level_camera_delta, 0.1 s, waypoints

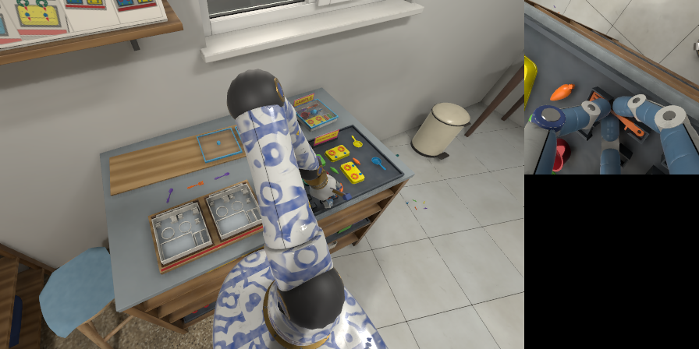R 244 757 478, 45 88 16, -82 48 -32, 6, tips 0 -10 145, 10 5 146, -10 4 146. Base. Camera 781, 0 79 61, 100 0 0

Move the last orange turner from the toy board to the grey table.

R500500501499500502497t500499500i498500499m502500499 B501500500
